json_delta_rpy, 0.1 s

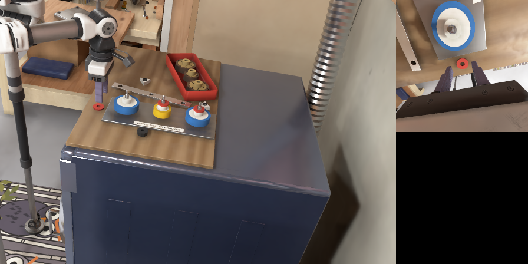R 519 -136 65, 1 0 -100, -2 -100 0, 45. Base. Camera 784 -1221 773, 3 81 -59, 99 7 15

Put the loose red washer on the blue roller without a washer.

{"arm": {"position": {"x": -1.4, "y": -0.3, "z": -3.8}}}
